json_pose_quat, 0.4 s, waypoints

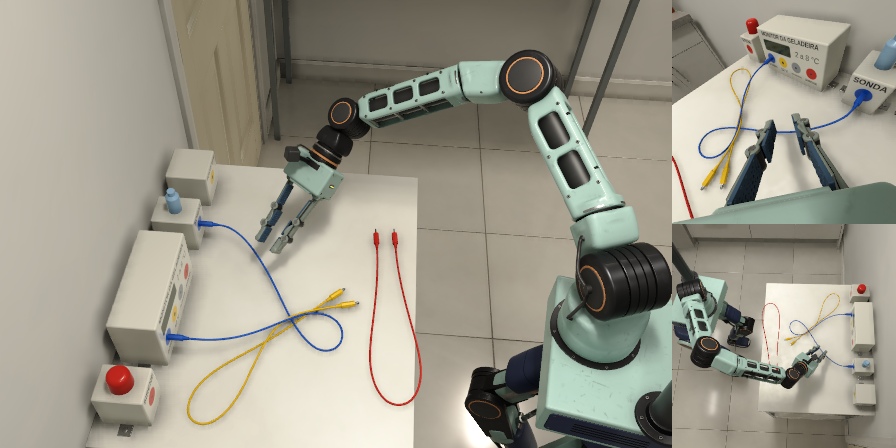R 643 -86 93, 38 68 -63, 89 -46 4, 30. Base. Camera 295 728 1184, 17 -62 -77, -96 -27 1
{"arm": {"position": [0.643, -0.086, 0.093], "rotation": [0.209, -0.766, -0.478, -0.375], "gripper": 0.030}, "base": [0.000, 0.000, 0.000]}

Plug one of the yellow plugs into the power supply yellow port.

{"arm": {"position": [0.587, -0.070, 0.093], "rotation": [0.277, -0.648, -0.639, -0.308]}, "base": [-0.001, 0.000, 0.000]}
